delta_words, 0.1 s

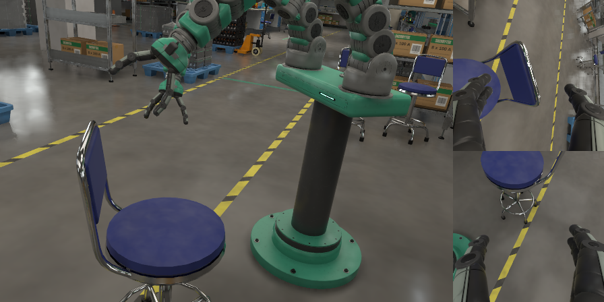R -188 437 1305, -5 81 -59, -99 -11 -7, 126, tips 0 -75 146, 12 74 147, -12 74 147. L -192 221 845, -62 70 -35, -78 -60 17, 120, tips 0 69 146, 12 -68 147, -12 -68 147. Camera 1122, 4 39 92, 100 -9 0

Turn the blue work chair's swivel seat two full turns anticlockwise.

done
